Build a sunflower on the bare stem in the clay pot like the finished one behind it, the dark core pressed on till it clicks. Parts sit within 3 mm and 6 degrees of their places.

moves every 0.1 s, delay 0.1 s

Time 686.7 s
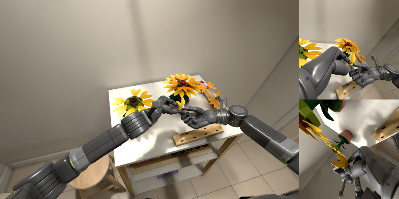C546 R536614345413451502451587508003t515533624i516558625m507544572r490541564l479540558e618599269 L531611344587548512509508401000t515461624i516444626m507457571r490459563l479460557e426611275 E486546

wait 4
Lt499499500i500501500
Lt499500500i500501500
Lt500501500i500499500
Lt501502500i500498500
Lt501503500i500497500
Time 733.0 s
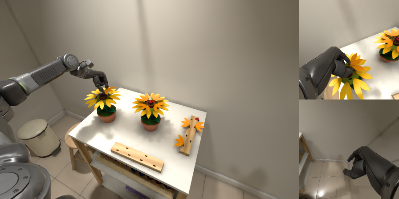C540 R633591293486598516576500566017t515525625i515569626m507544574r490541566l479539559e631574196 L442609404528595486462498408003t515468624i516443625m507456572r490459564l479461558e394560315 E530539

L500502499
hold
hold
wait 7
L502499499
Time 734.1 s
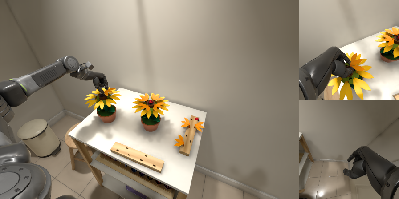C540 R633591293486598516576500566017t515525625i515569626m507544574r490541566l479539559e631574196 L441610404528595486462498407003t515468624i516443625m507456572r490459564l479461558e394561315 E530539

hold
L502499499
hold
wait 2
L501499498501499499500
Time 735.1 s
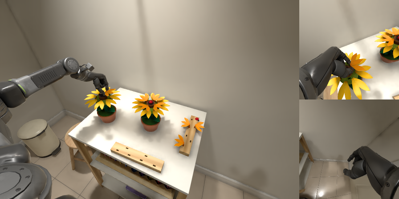C540 R633591293486598516576500566017t515525625i515569626m507544574r490541566l479539559e631574196 L442612404529595487463499407003t515468624i516443625m507456572r490459564l479461558e394561314 E530539

L501506500
L501506500
L501505499
L500503499
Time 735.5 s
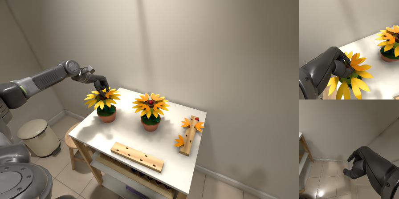C540 R633591293486598516576500566017t515525625i515569626m507544574r490541566l479539559e631574196 L442614404529595487463499407003t515468624i516443625m507456572r490459564l479461558e394561314 E530539

L500501499
hold
hold
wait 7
L500500500500500499500
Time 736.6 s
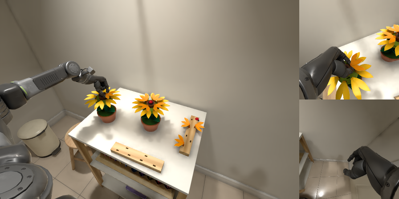C540 R633591293486598516576500566017t515525625i515569626m507544574r490541566l479539559e631574196 L442615404529595487463499407003t515468624i516443625m507456572r490459564l479461558e394561314 E530539

L500501500
L500501500500500499500
L500501499
hold
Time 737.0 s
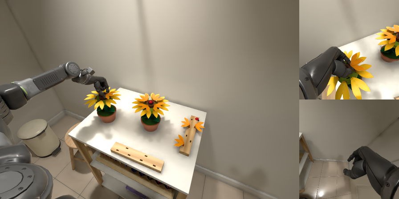C540 R633591293486598516576500566017t515525625i515569626m507544574r490541566l479539559e631574196 L442616404530594487463499407003t515468624i516443625m507456572r490459564l479461558e394562314 E530539

L501500499
L501500499
L501501499
L500501499
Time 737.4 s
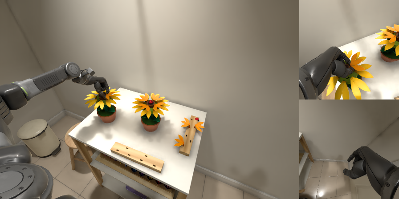C540 R633591293486598516576500566017t515525625i515569626m507544574r490541566l479539559e631574196 L442617404530594487463499407003t515468624i516443625m507456572r490459564l479461558e394562314 E530539

hold
L500500499
hold
Lt500499500i500501500
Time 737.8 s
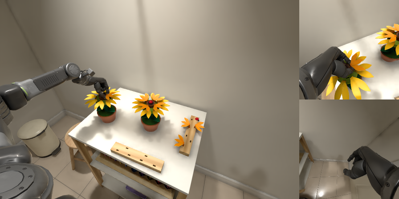C540 R633591293486598516576500566017t515525625i515569626m507544574r490541566l479539559e631574196 L442617404530594487463499407003t515468624i516443625m507456572r490459564l479461558e394562314 E530539

Lt500501500i500499500
Lt500502500i500498500
hold
hold
Lt500499500i499497500m500500501r500500501l500500501
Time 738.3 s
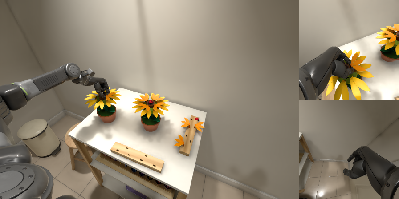C540 R633591293486598516576500566017t515525625i515569626m507544574r490541566l479539559e631574196 L442617404530594487463499407005t515469624i516442625m507456572r490459564l479461558e394562314 E530539

Lt500498500m500500502
Lt500501500i499495500r500500502l500500501
L499499500l500500501
L499498500
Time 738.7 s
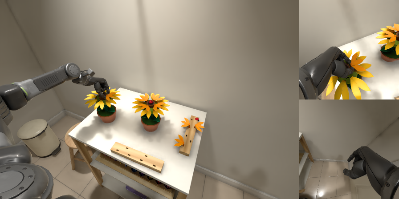C540 R633591293486598516576500566017t515525625i515569626m507544574r490541566l479539559e631574196 L442617404530594487463499407006t515468624i515439625m507456574r490459565l479461559e394562314 E530539

L499497500
L500494500r500501500
L499492500
L499488500
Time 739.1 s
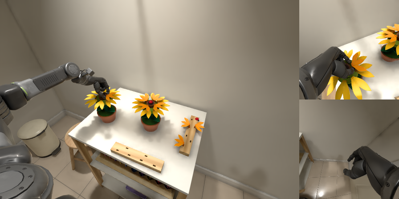C540 R633591293486598516576500566017t515525625i515569626m507544574r490541566l479539559e631574196 L441616404530594487463499407009t515470624i515436625m507456574r490459566l478461559e394562314 E530539

L498486500
L499484500
L499483499
L500485499
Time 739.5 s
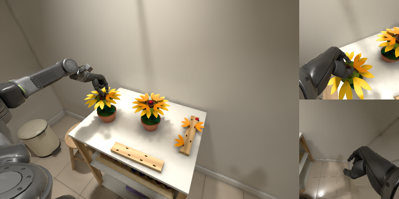C540 R633591293486598516576500566017t515525625i515569626m507544574r490541566l479539559e631574196 L440612404530594487463499407009t515470624i515436625m507456574r490460566l478461559e394561314 E530539

Le499495500
L500497500
hold
hold
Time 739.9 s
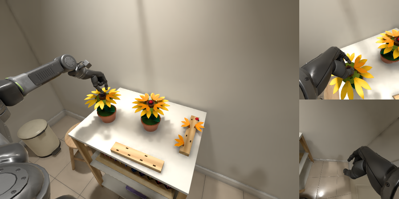C540 R633591293486598516576500566017t515525625i515569626m507544574r490541566l479539559e631574196 L440608404530594487463499407009t515470624i515436625m507456574r490460566l478461559e393559314 E530539

hold
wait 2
Lt504499500i500497500m499500501
Lt527488497i499475500m499498517r500500505l501500501
Lt546469485i501449493m497473545r498490535l500501513
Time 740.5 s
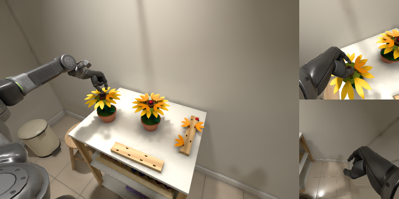C540 R633591293486598516576500566017t515525625i515569626m507544574r490541566l479539559e631574196 L440608405530594487463499407009t518470624i515434626m506456575r490460566l478461559e393559314 E530539

Lt545452469i509433477m496422544r493448554l492479540
Lt521444458i507449475m495395508r493404530l481436537
Lt494453462i509471478m501421483r495412500l480419510
Lt490474478i506489489l486442488
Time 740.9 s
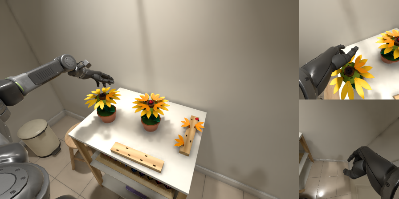C540 R633591293486598516576500566017t515525625i515569626m507544574r490541566l479539559e631574196 L440608405530594487463499407035t570415588i522363604m501365618r483388619l466421605e393559314 E530539

Lt493492494i503500500m503494494l496478487
Lt500508506i495522519m500521514r500506504
Lt494522513i491555530m500569519r502545516l502517510
Lt483535512i492581522m501598486r505586496l512559509
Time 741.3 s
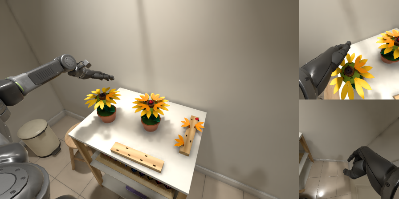C540 R633591293486598516576500566017t515525625i515569626m507544574r490541566l479539559e631574196 L440608405530594487463499407021t559403580i522370611m504363615r483367609l458383590e393559314 E530539

Lt470543502i497570507m502579458r507584459l518574483
Lt471536494i501542497m502536457r505549451l515556459
Li501515497m501508479l510521466
Lt492509496m501502493
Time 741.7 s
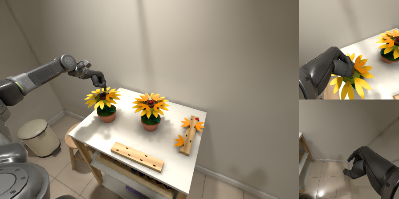C540 R633591293486598516576500566017t515525625i515569626m507544574r490541566l479539559e631574196 L440608405530594487463499407000t529449585i517449626m506456581r490460575l477461570e393559314 E530539

Lt495503496i500503499m500500495r500500494l501500495
L503502496m500500496l500500496
L506506492r500499496
L507509491
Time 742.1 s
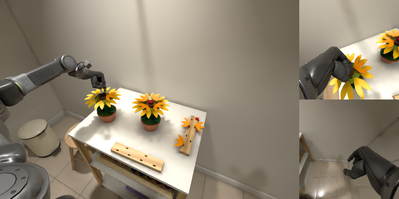C540 R633591293486598516576500566017t515525625i515569626m507544574r490541566l479539559e631574196 L441609404530594487463499407000t522455581i517452625m506456575r490460567l478462561e393559314 E530539

L504509494
L502507498
L501504500
L501502500
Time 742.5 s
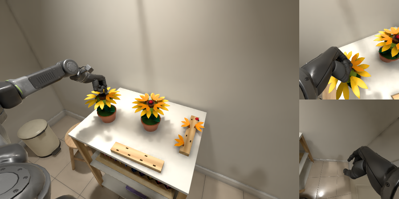C540 R633591293486598516576500566017t515525625i515569626m507544574r490541566l479539559e631574196 L442612402530594488463499407000t521456580i517452625m506457575r490460566l477462560e392559313 E530539

L500502499
L499501499
hold
L500500500
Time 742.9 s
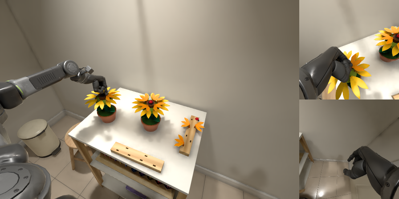C540 R633591293486598516576500566017t515525625i515569626m507544574r490541566l479539559e631574196 L442613402530594487463499407000t521456580i517452625m506457575r490460566l477462560e392560313 E530539

hold
L500500499
L500500499
L500500499
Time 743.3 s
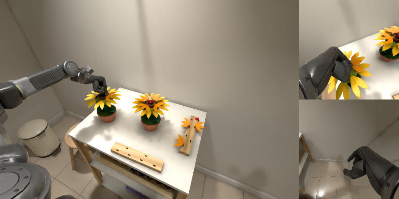C540 R633591293486598516576500566017t515525625i515569626m507544574r490541566l479539559e631574196 L441614402530594487463499407000t521456580i517452625m506457575r490460566l477462560e392560313 E530539

L500500500
L500500500
L500500500
hold
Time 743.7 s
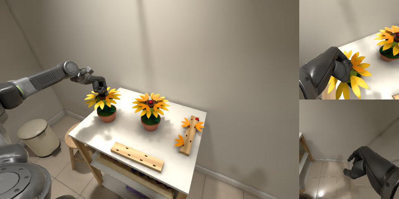C540 R633591293486598516576500566017t515525625i515569626m507544574r490541566l479539559e631574196 L441614402530594487463499407000t521456580i517452625m506457575r490460566l477462560e393560313 E530539

L500500499
hold
hold
hold
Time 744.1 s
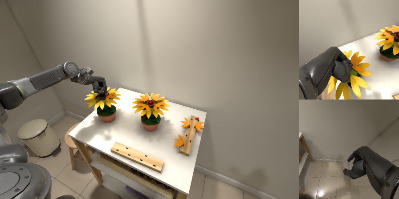C540 R633591293486598516576500566017t515525625i515569626m507544574r490541566l479539559e631574196 L441615402530594487463499407000t521456580i517452625m506457575r490460566l477462560e393560313 E530539

L500497500
L500495500
L501492500
L501490499
L500487499
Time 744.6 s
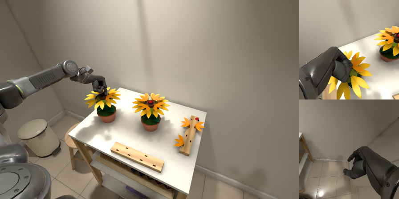C540 R633591293486598516576500566017t515525625i515569626m507544574r490541566l479539559e631574196 L441613403530594487463499407000t521456580i517452625m506457575r490460566l477462560e393560313 E530539

L500486499
L501486499
L501489499
hold
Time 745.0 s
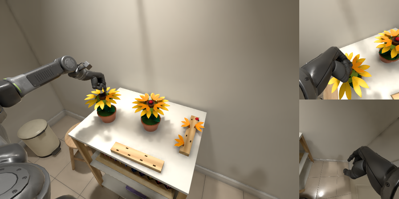C540 R633591293486598516576500566017t515525625i515569626m507544574r490541566l479539559e631574196 L441608402530594488463499407000t521456580i517452625m506457575r490460566l477462560e392559313 E530539

hold
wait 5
Lt500500502i500497501
Lt499502518i498483504
Lt496519538i497463503
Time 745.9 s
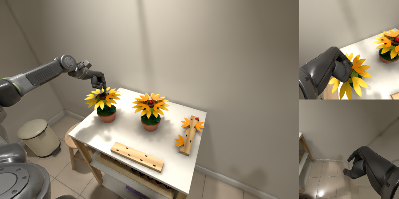C540 R633591293486598516576500566017t515525625i515569626m507544574r490541566l479539559e631574196 L441607402530594487463499407000t521456582i517450625m506457575r490460566l477462560e392559313 E530539

Lt495542540i498452499l501500499
Lt495552523i500460495
Lt498537506l501499500
Lt499518499
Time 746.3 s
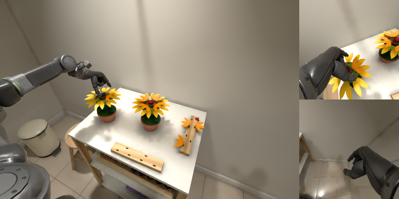C540 R633591293486598516576500566017t515525625i515569626m507544574r490541566l479539559e631574196 L441607402530594487463499407057t516500625i515400625m506457575r490460566l478462559e392559313 E530539

Lt499507499
hold
hold
L510481497t500492501i500504500
L520464494t500486501i500510500
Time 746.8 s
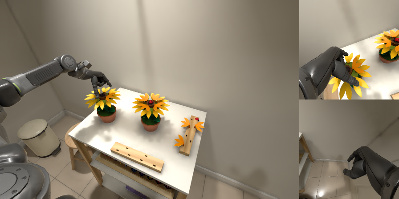C540 R633591293486598516576500566017t515525625i515569626m507544574r490541566l479539559e631574196 L441607402530594487463499407069t515511623i515399625m506457575r490460566l478461560e392559313 E530539

L533457491501501500500t500486501i500509500
L541464489t500488500i500506499
L549470488500501501500t500488500i500507499
L551476488500501501500t500488500i500510500
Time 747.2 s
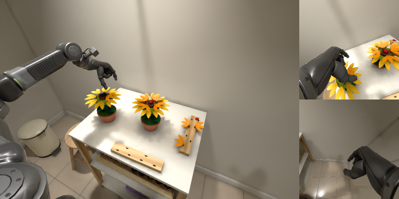C540 R633591293486598516576500565017t515525625i515569626m507544574r490541566l479539559e631574196 L455592399530595488463500407046t515494625i515410626m506457575r490460566l478461560e393558314 E530539

L554482489t500489500i500511500e516499517
L555486489500501500500t500490500i500512500
L556490488500502500500t500491500i500512500
L556494488t500501500i500502500
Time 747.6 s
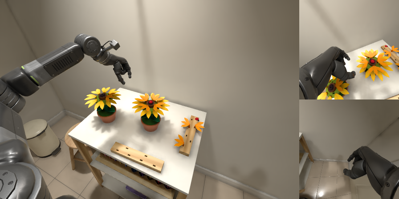C540 R633591293486598516576500566017t515525625i515569626m507544574r490541566l479539559e631574196 L477585394529595487461499408025t515481625i515425626m506457574r490460566l478461560e400558321 E530539

L556497489t500500499i500502500m500500499r500500499l501500499
L556500490500501501500t500498500i499503500m500499500r500501500l501500500
L556503490t500498500i500504500m500500499r500501500l500500499
L555506490501501500500t500498500i500503499m500500499r500500499l500500499e534502519
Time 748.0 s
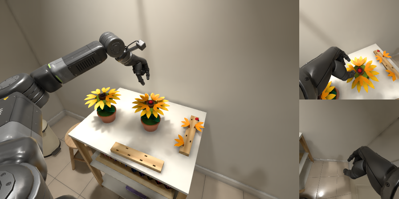C540 R633591293486598516576500565017t515525625i515569626m507544574r490541566l479539559e631574196 L499585390528595487460499409021t515478624i515429626m506456574r490460566l479461559e411559330 E530539

L555509490501501500500t500497500i500502500m500500501r500499500l500501500e535502517
L554512490t500498500i500503500m500500501l501500500
L553517491500501500500i499500500r500500501l500500501
L551521492t500499500
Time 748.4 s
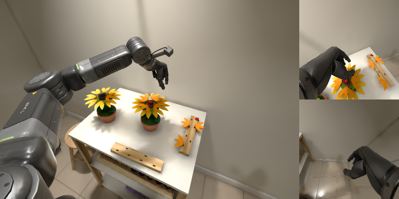C540 R633591293486598516576500565017t515525625i515569626m507544574r490541566l479539559e631574196 L522589386527595487459499409017t515476624i515432626m506457574r490460566l479461559e426561337 E530539

L550524492501501500500i500499500
L547527493
L544532493501501500500e537513504
L541536494e536513502
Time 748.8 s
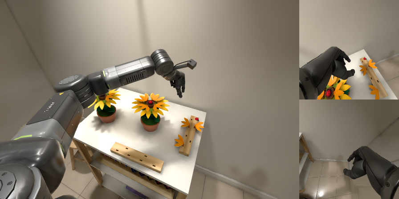C540 R633592293486598516576500565017t515525625i515569626m507544574r490541566l479539559e631574196 L542600384527595487457500410017t515475624i515431626m506456574r490460566l478461560e442566341 E530539

L537539495501501500500
L534543496
L528546498
L524549498
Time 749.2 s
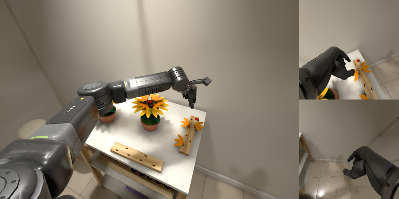C540 R633591293486598516576500565017t515525625i515569626m507544574r490541566l479539559e630574196 L557617382526596487456500410017t515475624i515431626m506456574r490460566l478461560e456572341 E530539

L518550498
L514548498e522520491
L509540499
L505532500
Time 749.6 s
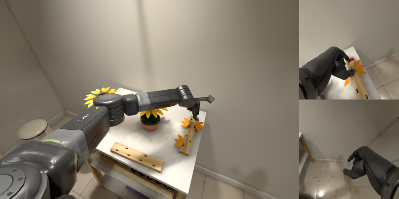C540 R633591293486598516576500566017t515525625i515569626m507544574r490541566l479539559e630574196 L565637381526596487456500410017t515475624i515431626m506456574r490460566l478461560e466581337 E530539

L502526500
L501520500
L500511500500500500500
L499503500
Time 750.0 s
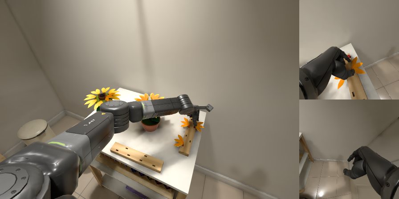C540 R633592293486598516576500566017t515525625i515569626m507544574r490541566l479539559e630574196 L566648381526596487456500410017t515475624i515431626m506456574r490460566l478461560e471586334 E530539

hold
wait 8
L497499500
hold
hold
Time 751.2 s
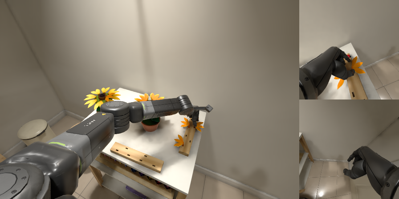C540 R633592293486598516576500566017t515525625i515569626m507544574r490541566l479539559e630574196 L566648382526596487456500410017t515475624i515431626m506456574r490460566l478461560e471587334 E530539

hold
L497506499
L496514500
L496517500
L498514500
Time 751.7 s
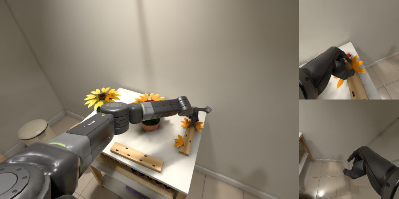C540 R633592293486598516576500566017t515525625i515569626m507544574r490541566l479539559e630574196 L565651382526596487456500410017t515475624i515431626m506456574r490460566l478461560e471588334 E530539

L499508499
hold
hold
hold
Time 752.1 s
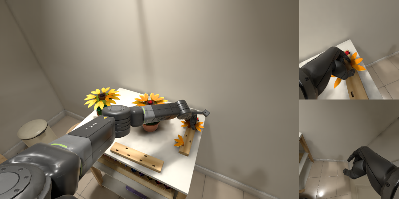C540 R633592293486598516576500566017t515525625i515569626m507544574r490541566l479539559e630574196 L565655382526596487456500410017t515475624i515431626m506456574r490460566l478461560e472590332 E530539

hold
Lt500497500i500503500
Lt500492500i500509500
L499498500i500508500
Lt500498499i500503499m500500499r500500499l501500499
Lt500499500i500503500m499500500r500499500l501500500
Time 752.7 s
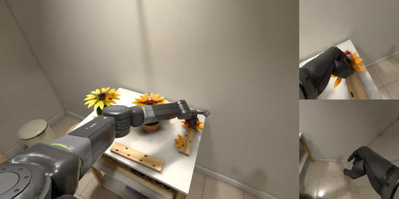C540 R633592293486598516576500566017t515525625i515569626m507544574r490541566l479539559e630574196 L565655382526596487456500410007t515469624i515438626m506456574r490460566l478461560e472590332 E530539

Lt500497500i501504500m500500501r500500501
Lt500497500m500500501r500500501
Lt500496500i500503500
Lt500499499i500502499m500500499r500500499
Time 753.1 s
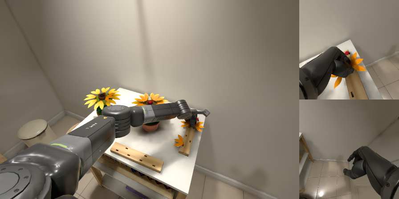C540 R633592293486598516576500566017t515525625i515569626m507544574r490541566l479539559e630574196 L565655382526596487456500410003t515467624i516441626m506456575r490460566l479461560e472590332 E530539

Lm500500498r500500498l500500499
Lt500498499i500503499l500500498
Lm500500498
Lr500500499
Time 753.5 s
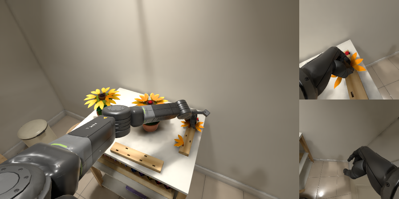C540 R633592293486598516576500566017t515525625i515569626m507544574r490541566l479539559e630574196 L565655382526596487456500410003t515467624i516442625m506456573r490460565l479461559e472590332 E530539

Lt500498500
hold
hold
L497499501498500495500
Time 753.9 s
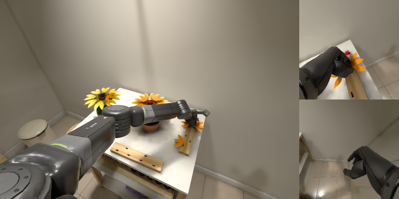C540 R633592293486598516576500566017t515525625i515569626m507544574r490541566l479539559e630574196 L565655382526596487456500410003t515467624i516443625m506456572r490460564l479461558e472590332 E530539

L496498501496500491500
L495495501496500492500
L497490500
L499486500e497492505
